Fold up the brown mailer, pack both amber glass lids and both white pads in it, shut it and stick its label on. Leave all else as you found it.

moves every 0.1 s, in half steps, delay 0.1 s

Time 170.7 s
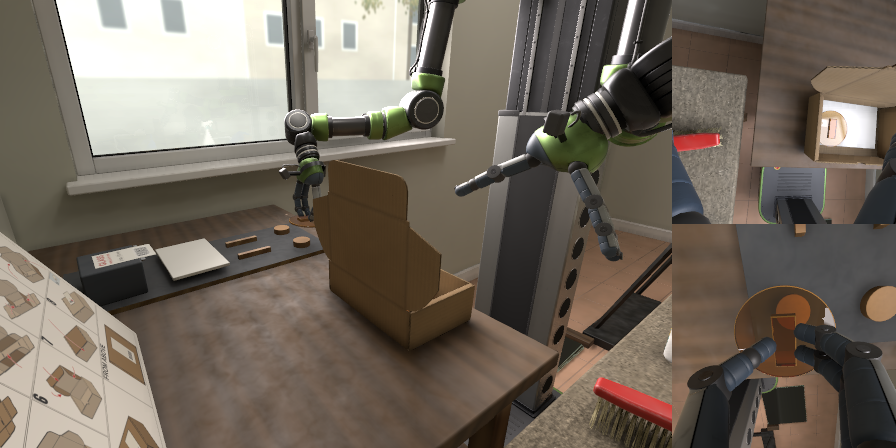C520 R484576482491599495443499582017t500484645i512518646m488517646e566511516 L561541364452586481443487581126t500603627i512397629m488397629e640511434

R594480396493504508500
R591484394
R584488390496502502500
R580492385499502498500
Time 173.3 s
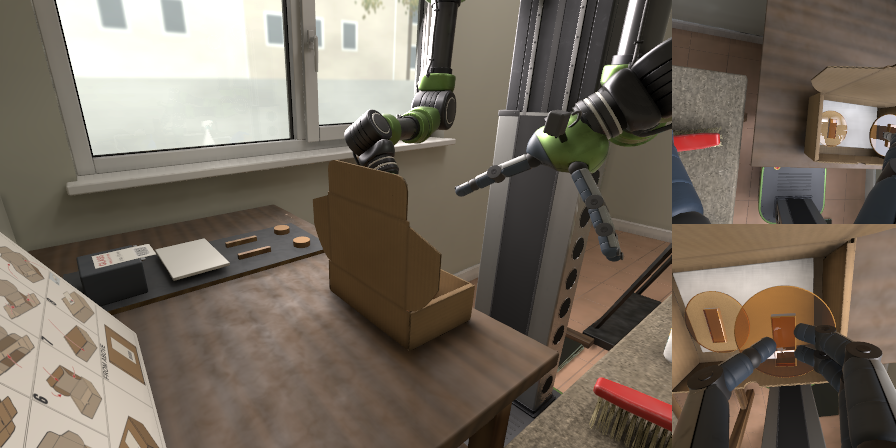C520 R523575425494600496445500584017t500484645i512518646m488517646e568511511 L561541364452586481443487581126t500603627i512397629m488397629e640511434

R499570498505500493500
R497576499505498493500
R500570500504498494500
R498558501502500495500
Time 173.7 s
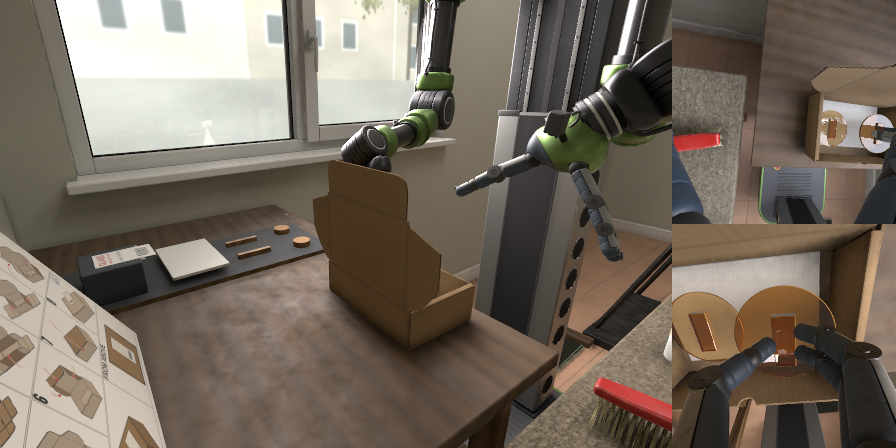C520 R523586425498600499445500583017t500484645i512518646m488517646e564510507 L561541364452586481443487581126t500603627i512397629m488397629e640511434

R501542502
R501530502
R501518502
hold
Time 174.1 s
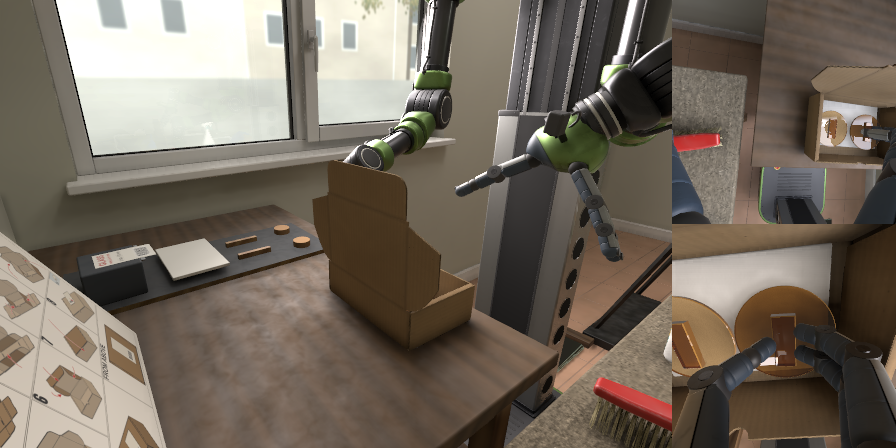C520 R522593424500600500445500583017t500484645i512518646m488517646e563510505 L561541364452586481443487581126t500603627i512397629m488397629e640511434

hold
hold
hold
R504500503t500507498i500494498m500494498
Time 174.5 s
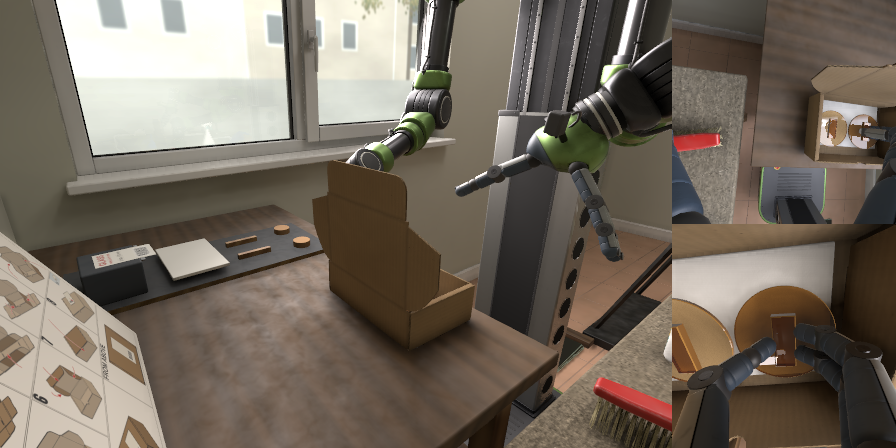C520 R522594424500600499445500584017t500484645i512518646m488517646e563510505 L561541364452586481443487581126t500603627i512397629m488397629e640511434

Rt500501500i500499500m500499500
Rt500499500i500502500m500501500
R501498502t500498500i500503500m500503500
Rt500498500
hold
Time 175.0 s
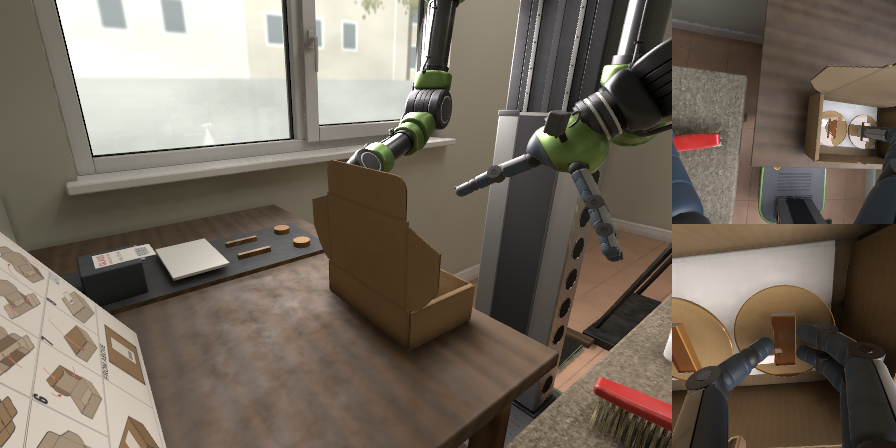C520 R523594425500600500445500584023t500480645i512521647m488520646e563510505 L561541364452586481443487581126t500603627i512397629m488397629e640511434

hold
Rt500498500m500501500
R502494499t500498500
R505484497t500498500m500501500
R512470488
R521458479t500499500
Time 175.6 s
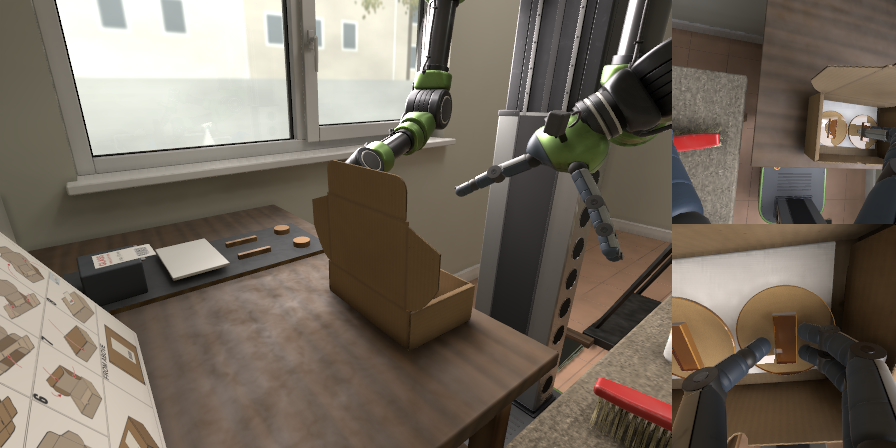C520 R523592424500600500445500584026t500478645i512521647m488521647e563510505 L561541364452586481443487581126t500603627i512397629m488397629e640511434

R524460475
R518472482
hold
R504494498
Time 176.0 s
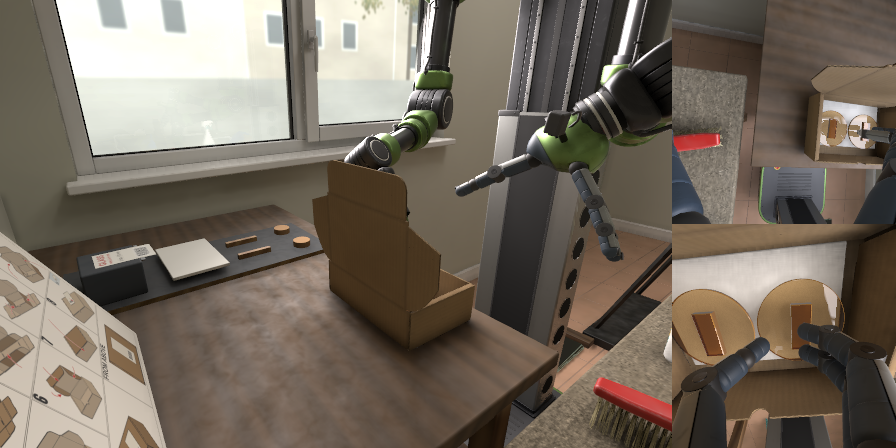C520 R526587421500600500445500584027t500478645i512521647m488521647e564510505 L561541364452586481443487581126t500603627i512397629m488397629e640511434

hold
hold
hold
R494458521493500512500t500492500i500509500m500509500 L501480502497502508500
R485422543486504522500t500483500i500517500m500517500 L501464502494502514500
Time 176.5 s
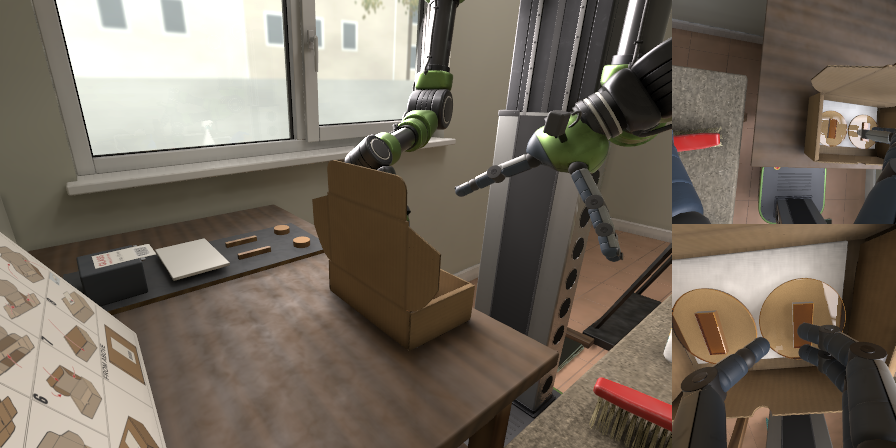C520 R526586421499600499445500584030t500476645i512523647m488523647e564510506 L561541363452585481444486581126t500603627i512397629m488397629e640511434

R465414575485512523500t500477500i500524500m500524500 L501464502494502514500
R445430598487522515500t500474500i500526500m500526500 L502476504
R430454612490530507500t500473500i500527500m500527500 L501488502497500504500
R419470617493536504500t500473499i500527499m500527499
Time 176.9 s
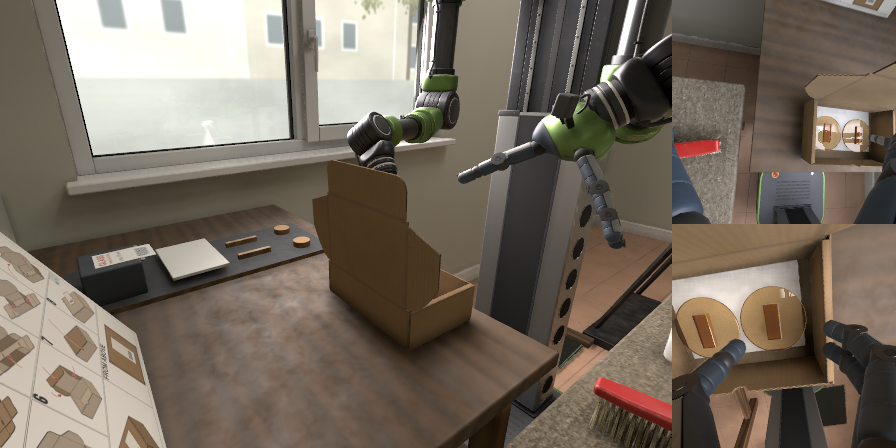C520 R518574434488599492453502588091t500445646i512553648m488553647e573511518 L561536364446582479445485582126t500603627i512397629m488397629e640511435

R416478619494538501500t500474496i500527496m500527496
R416480619494538501500t500482495i500518495
R416480621496538500500t500490497
R414480620496540500500m500503498
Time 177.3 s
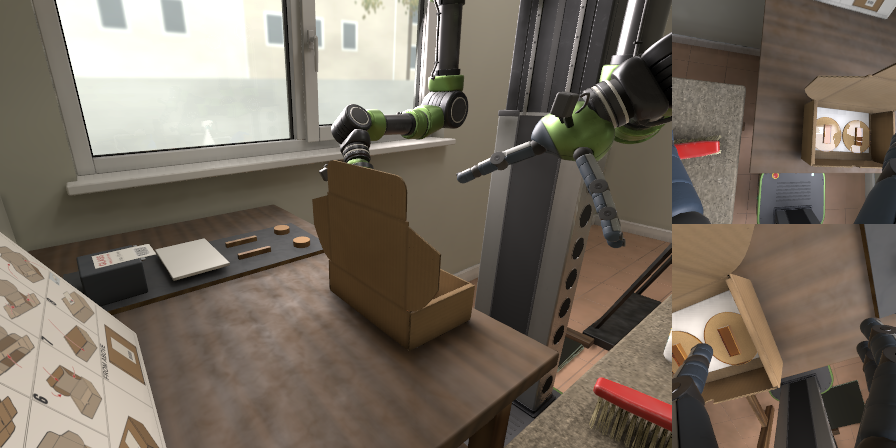C520 R504570452487599490472506596126t500419642i512579643m488579644e579511522 L561536363446582479445485582126t500603627i512397629m488397629e640511435

R405478611495542498500t500499500
R394476594496544497500i500501500
R379472563498548496500
R368468535500550496500
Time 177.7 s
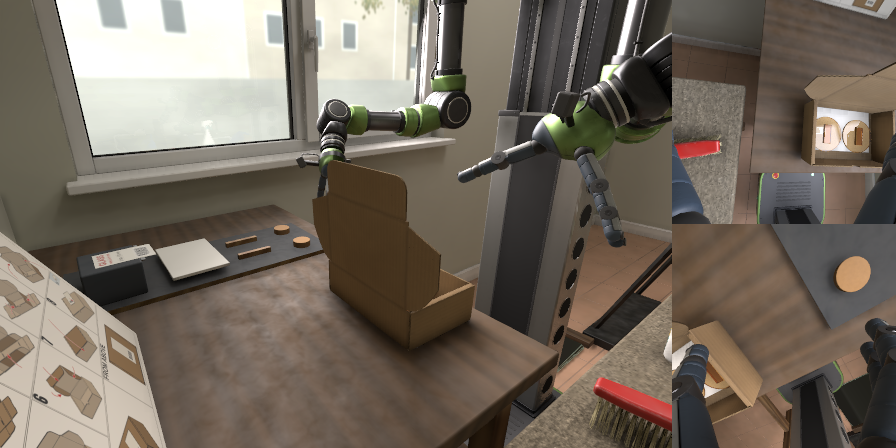C520 R488567467486599490495509599126t500418642i512581643m488580643e577511519 L561536363446582479445485582126t500603627i512397629m488397629e640511435

R360466510501550493500
R359462493501550493500
R359462484501550493500
R360460482501550493500
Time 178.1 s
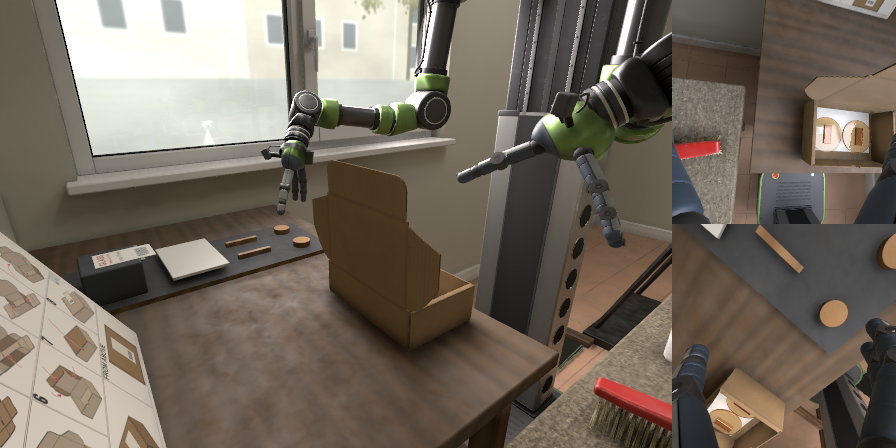C520 R466561468489599494523508597126t500418642i512581643m488580643e559510513 L561536363447582479445485582126t500603627i512397629m488397629e640511435

R360460482501550493500 L504498503
R359460480501550493500
R359462480501550493500
R359462480501550493500
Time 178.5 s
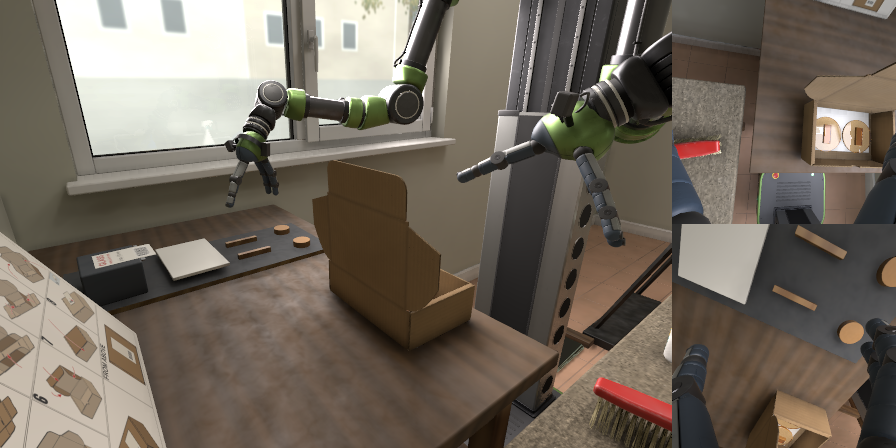C520 R443556465493600498550506587126t500418642i512581643m488580643e538504507 L561536364446582479445486582126t500603627i512397629m488397629e640511436

R359460480501548493500
R360460482501548493500
R360460482501548493500
R369462482501548493500
